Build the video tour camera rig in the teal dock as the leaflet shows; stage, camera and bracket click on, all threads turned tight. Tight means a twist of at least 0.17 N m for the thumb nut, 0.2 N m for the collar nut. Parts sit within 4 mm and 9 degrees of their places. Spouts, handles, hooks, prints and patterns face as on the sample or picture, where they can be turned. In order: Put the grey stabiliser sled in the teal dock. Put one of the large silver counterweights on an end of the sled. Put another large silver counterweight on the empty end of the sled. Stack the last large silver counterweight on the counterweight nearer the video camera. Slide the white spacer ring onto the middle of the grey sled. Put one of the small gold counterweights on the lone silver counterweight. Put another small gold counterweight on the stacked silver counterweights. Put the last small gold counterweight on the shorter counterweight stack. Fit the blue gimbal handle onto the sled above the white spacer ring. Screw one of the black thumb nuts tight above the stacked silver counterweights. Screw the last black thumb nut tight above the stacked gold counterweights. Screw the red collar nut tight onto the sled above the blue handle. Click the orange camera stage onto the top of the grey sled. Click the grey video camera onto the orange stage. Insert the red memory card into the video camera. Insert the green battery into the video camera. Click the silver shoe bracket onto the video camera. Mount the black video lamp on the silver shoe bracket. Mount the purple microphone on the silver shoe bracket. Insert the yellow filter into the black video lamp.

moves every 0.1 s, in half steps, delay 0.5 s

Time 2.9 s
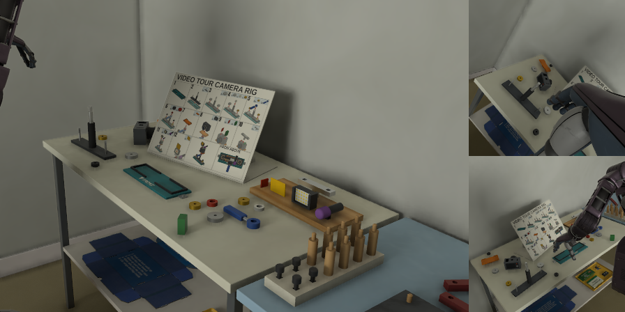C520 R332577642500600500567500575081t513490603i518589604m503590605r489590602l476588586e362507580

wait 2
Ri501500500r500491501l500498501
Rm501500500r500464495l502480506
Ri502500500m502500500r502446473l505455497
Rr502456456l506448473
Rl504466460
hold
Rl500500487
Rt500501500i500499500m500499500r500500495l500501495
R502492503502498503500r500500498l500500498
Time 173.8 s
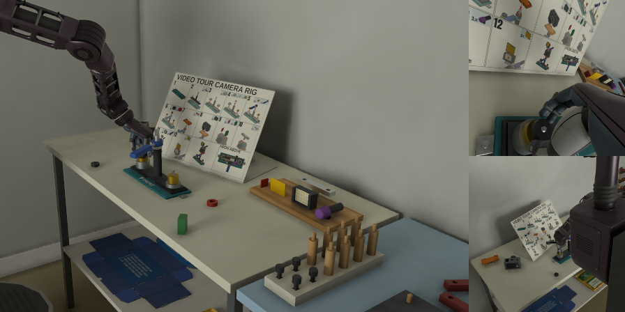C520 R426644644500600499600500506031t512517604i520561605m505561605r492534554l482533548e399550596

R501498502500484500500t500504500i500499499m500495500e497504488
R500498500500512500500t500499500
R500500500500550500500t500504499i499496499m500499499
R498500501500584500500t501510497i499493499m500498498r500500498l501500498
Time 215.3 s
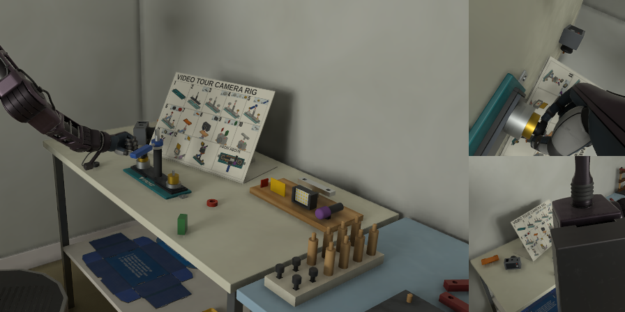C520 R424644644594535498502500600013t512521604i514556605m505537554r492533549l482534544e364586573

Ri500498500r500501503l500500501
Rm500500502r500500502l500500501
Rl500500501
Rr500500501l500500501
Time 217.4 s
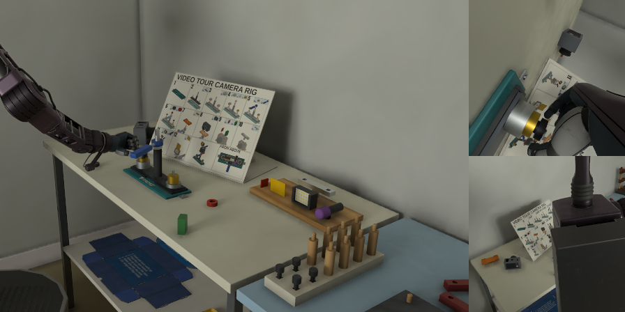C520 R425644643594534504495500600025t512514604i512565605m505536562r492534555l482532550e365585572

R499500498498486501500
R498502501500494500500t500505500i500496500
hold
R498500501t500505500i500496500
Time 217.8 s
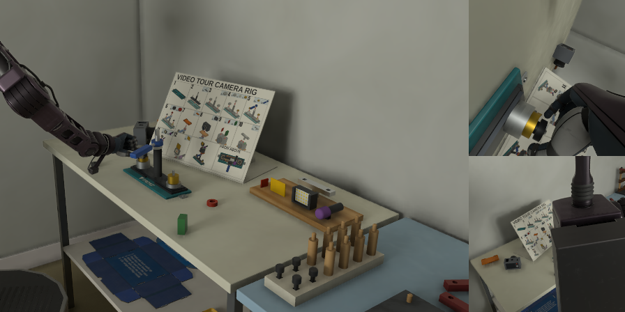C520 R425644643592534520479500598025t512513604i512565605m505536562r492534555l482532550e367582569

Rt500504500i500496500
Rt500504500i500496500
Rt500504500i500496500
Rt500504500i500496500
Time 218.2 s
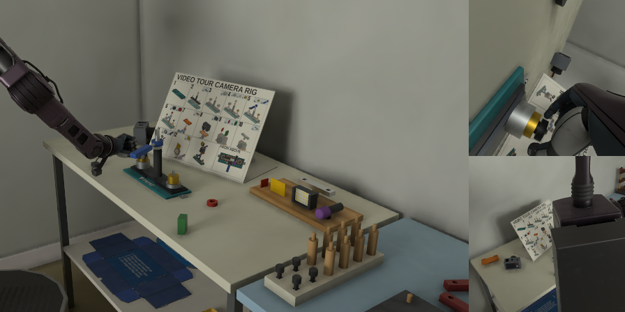C520 R425645643590534527471500596022t512515604i512563605m505536562r492534555l482532550e370579570

Rt501500500i501500500
Rt502517495i503484495m500500499r500500499l500501499
Rt504533485i506468485m500500497r500500497l500500498
R499500503500502500500t506543475i508460475
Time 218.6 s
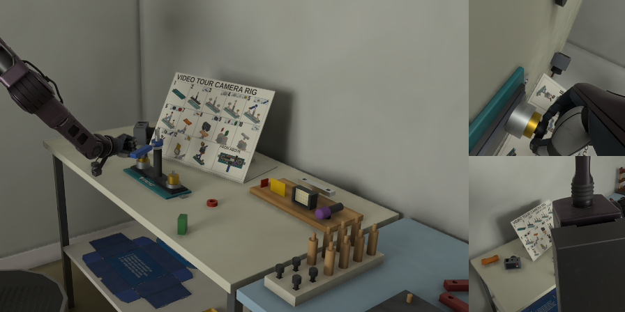C520 R425645643590534527471500596015t512521604i512559605m505536562r492534555l482532550e370579570

R497498507500518500500t506541476m500500497l501500498
R496498509500538500500t506542475i508460475m500500497r500500498l501500498
R497498511500548500500i508461476r500500498e455544515
R499498510500548500500m500500497r500500498l500500498e467536527
R502498508499534498500
Rm500500498r500500498l500500498
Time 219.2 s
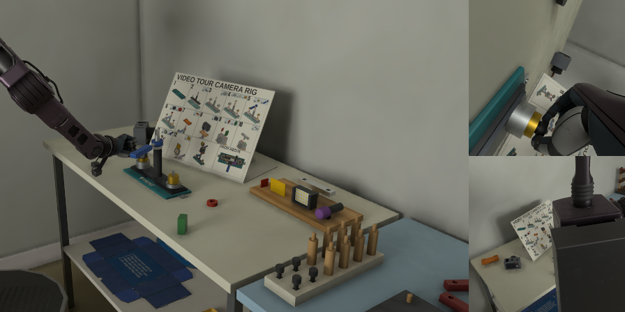C520 R425645643590534526472500596010t513524604i513556604m506536559r492534553l482533548e370579570

hold
R504498500500502500500t507542474i507463478m500501498r500500498l500501498
hold
hold
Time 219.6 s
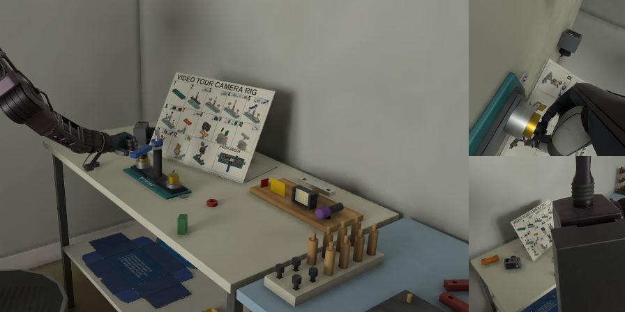C520 R424645644594535499501500600010t512524604i514555604m506537556r492534551l483533546e363586572

R505498504499522498500r499501499l500501499
R506498506499538498500
R504498507499534498500
R504498502
Rt508542474r500501499l500501500
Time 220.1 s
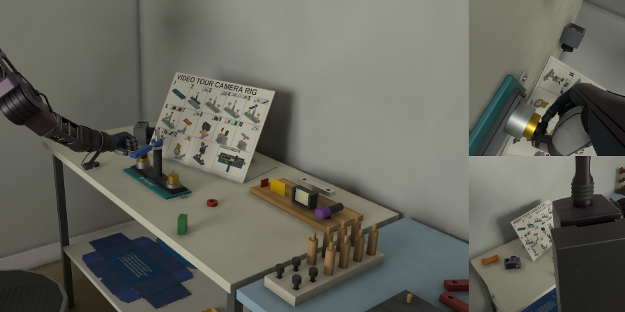C520 R424645644594535496504500600010t512524604i514555603m506537553r492534548l482534544e362587573

R504498500500502500500
hold
hold
Rt504524491i503479492
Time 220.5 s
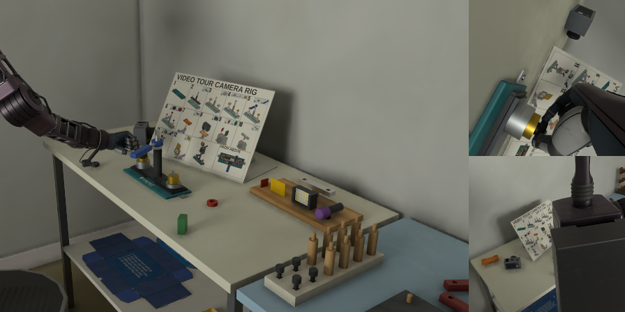C520 R424645644592535480521500598010t512524604i514554603m506538553r491535548l482535543e360590578

Rt499500500i500499500
Rt500498500i500502500
Rt500497499i500504500
Rt501490499i500509501m500499502r500500501l500500501
Ri500512502m500500505r500499505l501497503
Rt500494500i499511501m500499506r500499504l500499503
Rt500500501i499502501m500499506l501498504
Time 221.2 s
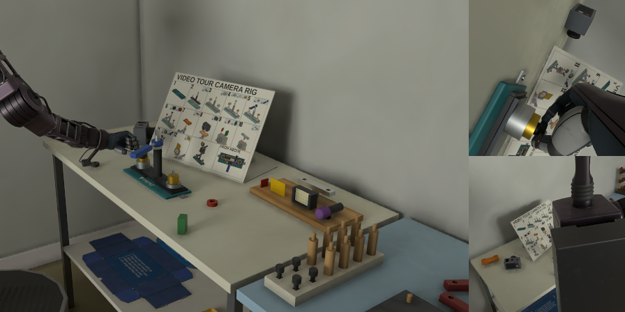C520 R424645644592535480521500598011t512523604i514555604m506538553r491536547l482535543e359590578

Ri499496500m500500504r500498503l500499503
Ri500495500m500500503l501499503
Rr500499503
hold
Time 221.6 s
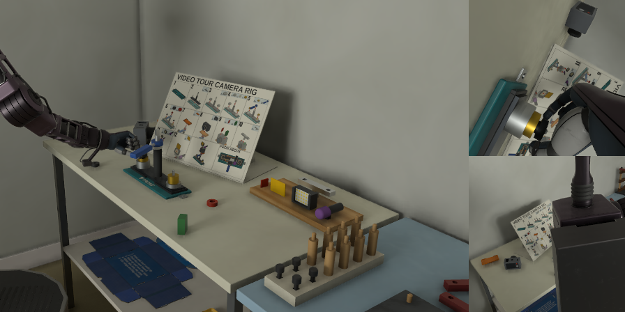C520 R425644644591535479522500597024t512514604i513564605m506537555r491535548l482535544e359590578

R499498503l500500501
Rr500501501
hold
hold
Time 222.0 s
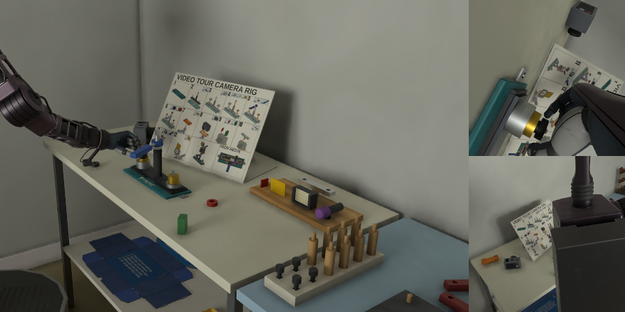C520 R425644644591535479522500597024t512514605i513564605m506536562r492533553l482533549e359590578

R483488503t500499500i500502500
R467476508t500497500i500503500
R457468510i500503500
R459470509
R472480508
hold
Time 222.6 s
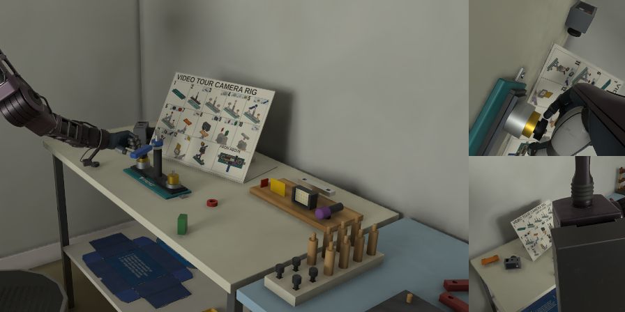C520 R425644644591535479522500597024t512514605i513564605m506536562r492534555l482533550e360590578

hold
hold
hold
hold
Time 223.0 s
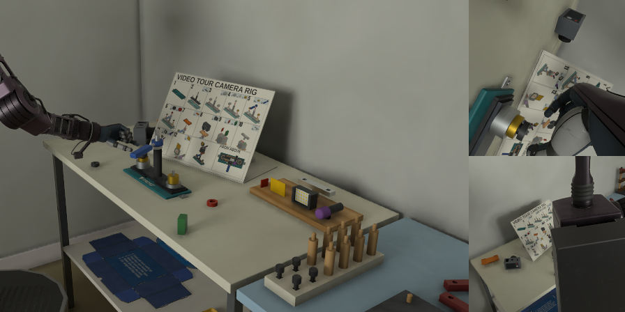C520 R417639645591535479522500597028t512512605i513567605m506536562r492534555l482533550e358591575

Rt500497500i501504501m499500504
Rt500491501i502511501m499504519
Rt500483500i504516500m499523536
Rt500482499i505515499m500544538
Rt500486498i505512498m499548524
Rm502532507
Ri502503499m501516500
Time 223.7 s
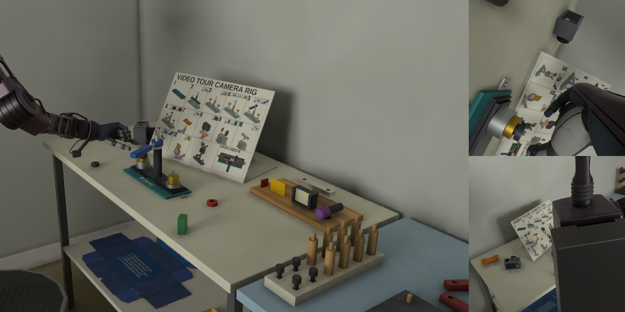C520 R417638646591535479522500597029t512511605i513568605m505536563r492534555l482533550e357591574

hold
R498498501t500501500i500499500m500502500
R492486502501500506500
R486474504504500514500t500503501i500497501m500497500e514486480
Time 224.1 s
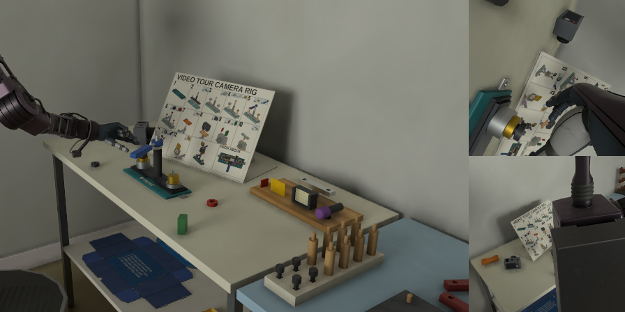C520 R417638646591535479522500597075t512493604i518586605m504574605r492534555l482533550e357591574

R478478506505498525500
R471492506506498534500t500504501i500496501m500495500
R466502509507496538500t500509502i500496501m500498500
R465506507507496538500t500505501i500496500m500496500
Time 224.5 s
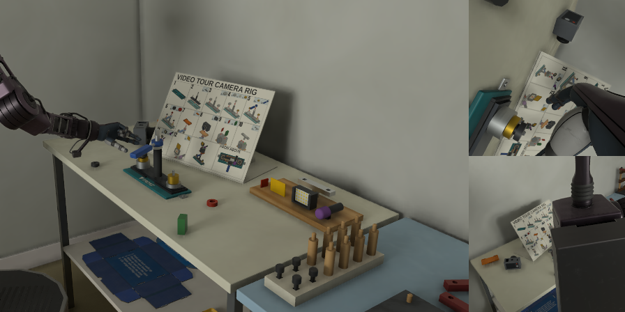C520 R417638646591535479522500597081t512490603i520589604m505589605r492534555l482533550e357591574

R467508508507496538500t500510502i500496501m500496501
R467510508508498540500t501521501i500491502m500489500r500500498l500500498
R467510508508498540500t500501500i500499500m500498500r500500501l501500500
R466510509508498540500t501511500i500494500m500493499r500500499l500501499
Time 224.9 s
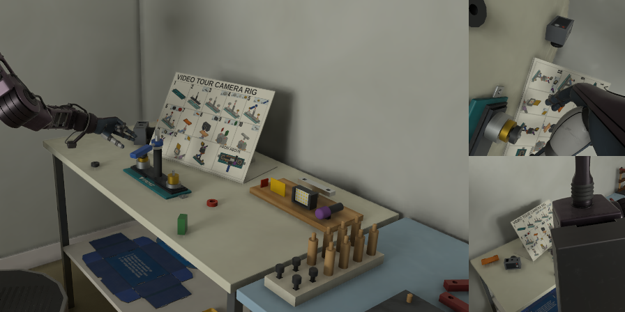C520 R413635646585549481522500598081t512493604i520586605m505586605r492534555l482533550e360588570

R467510508507498538500t500490498i500503498m500500499r500500501l500500501e523478496
R467512508507496538500t500494498i500501499m500496500l500500501
R469512507507496538500t500493498i500500499r500500501
R469514507507496538500t500500499i500497499m500496500
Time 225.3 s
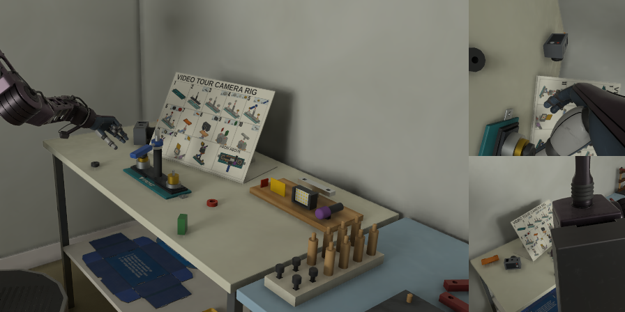C520 R406637648570570486519500598063t512505606i520580607m505580606r492534555l482533550e362586568

R467516508505498539500t500504500i500496500
R469516507505498539500t500505500i500495500m500496500
R467518508505496539500t500505500i500494500
R470520509504496537500t500505500m500496500
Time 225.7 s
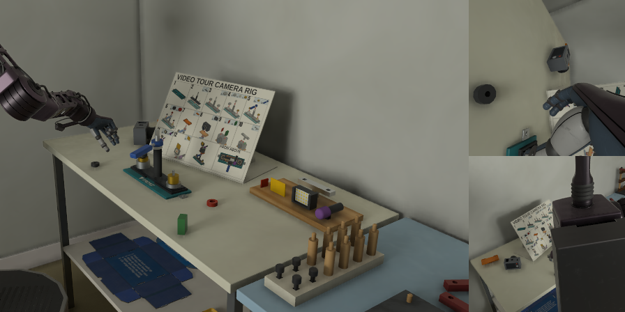C520 R399640649550586491517500599060t513505605i520578606m505575605r492534555l482533550e366582567

R474524507503498533500t500503500i500499500m500498500
R478526506505498527500t501515499i500493500m500492499r500500498l500500499
R486518504503500517500t500501500i500499500m500499500r500500501l501500500
Rt500510499i500493500m500495499r500500499l500500499
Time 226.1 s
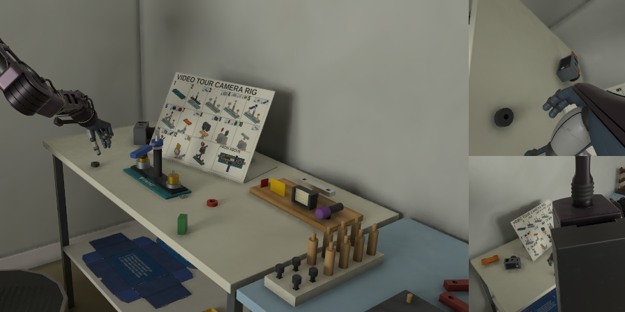C520 R392644651525597496515500599055t513506605i520574605m505571605r492534555l482533550e370579567

Rt499494500i500501500m500503500r500500501l500500501
hold
hold
R501518502
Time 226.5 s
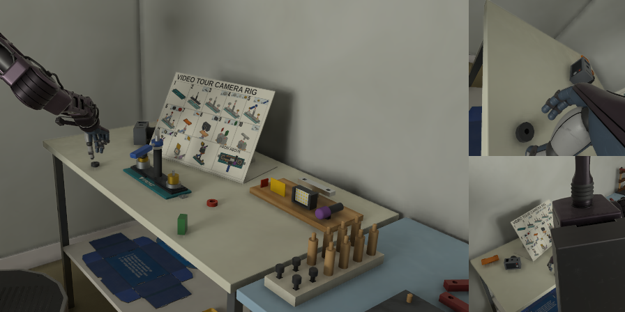C520 R386648652503600500513500599044t513512604i520569605m505567605r492534555l482533550e373576570

R502534503t500503500i500497500m500497500
R502540503t501506500i500498500m500498500l500500499
R499532503499500498500t500504500i500497500m500497500
R498518501t500505500i500498500
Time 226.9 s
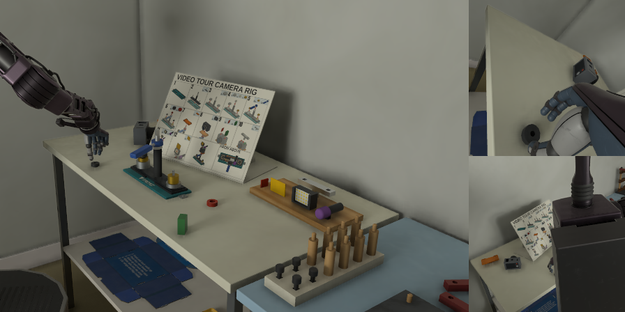C520 R385649652500600500513500599040t513514604i520566605m505566605r492534555l482533550e373576570

Rt500499500i501500500m500501500
Rt500505500i500497500m500498500r500500499
Rt500504500i500495500m500496500r499500500l501500500
Rr500500501
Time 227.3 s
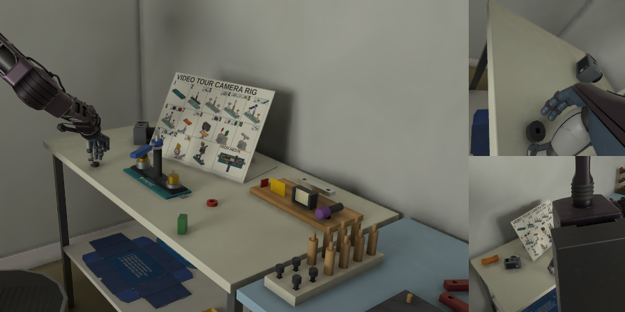C520 R386654652500600500513500599039t513514604i520565605m505565605r492534556l482533550e373577573

Rt500504500i500495500m500496501r500500501
Ri500495500m500496501
Rt500504500i500495500m500496500
Rt500499500i500500499m500495500
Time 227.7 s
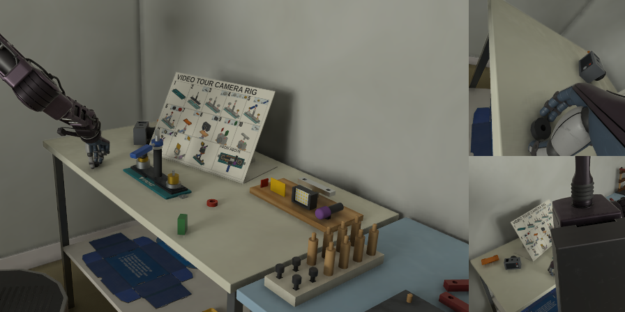C520 R386657652501600500513500599033t513518604i520563605m505564605r492534555l482533550e372578574

Ri500501500m500494500
Rt500502500i500498500m501500500
Rt501509498i500495499m500499498r500500499
Rt501515497i499493499m500497498r500500497l500500498
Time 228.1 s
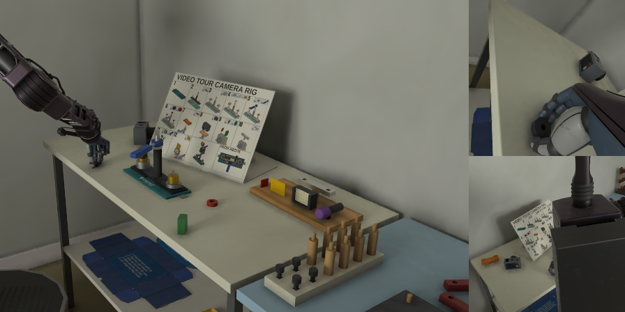C520 R386657652501600500513500599024t513521605i520557606m505558606r492534556l482533550e372578574

Rt501511498i499495499
Rt501511498i499494499
Ri499493498m500495498r500500498l501500498
Rt501510497r500500498
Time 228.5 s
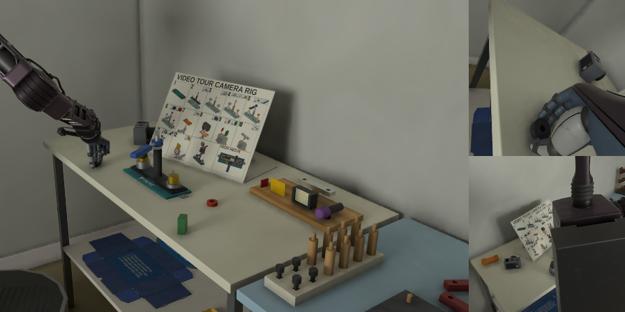C520 R386657652501600500513500599024t513520605i520557606m505556606r492534556l482533550e372578574

Rr500500498l501501498
hold
R498492501500498500500t501511497m500496499r500500498l500500498
R498476501
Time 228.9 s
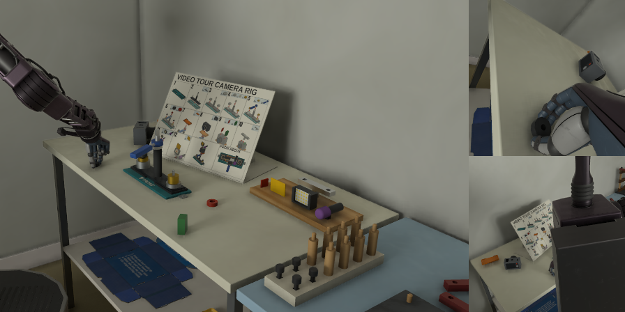C520 R386657652501600500513500599022t512523605i520556606m505556605r492534553l482533548e372578574

R499450498500490500500
R497424495500478500500t502511497r500501498l500501499
R495406491498468501500t502512497m500495498
R494396490498462501500t502513497i499493498l500501499e555406486
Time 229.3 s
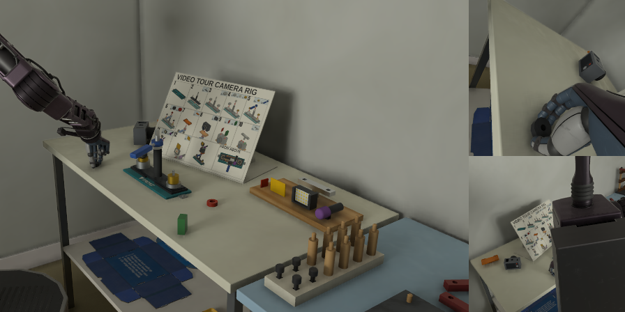C520 R386656652501600500513500599021t512522604i520556605m505556605r492534551l483534546e372578574

R494392490498460501500t502514496i499492498m500494498r500501499l500501499
R494390490500458500500t502515496
R494388490500458500500
R491390489499458503500r499501499
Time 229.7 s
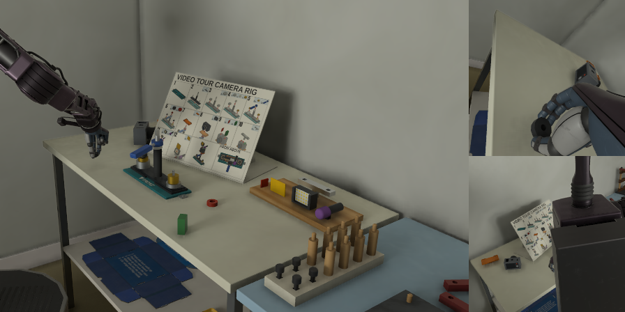C520 R385645651501600500503500600021t512522604i520556605m505556605r492534549l482534544e376573571

R491390489499458503500
R494390490500458500500
R494392490500458500500
R494392490498458501500e510444501
